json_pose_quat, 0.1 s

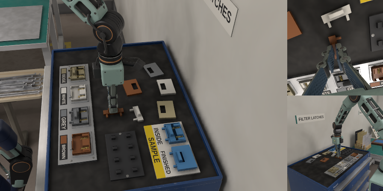R 506 -127 31, -1 0 -100, 2 -100 0, 7. Camera 454 -837 716, 15 73 -67, 98 -18 2
{"arm": {"position": [0.506, -0.127, 0.031], "rotation": [0.000, 1.000, 0.008, -0.003], "gripper": 0.007}}

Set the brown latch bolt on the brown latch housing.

{"arm": {"position": [0.506, -0.127, 0.035]}}
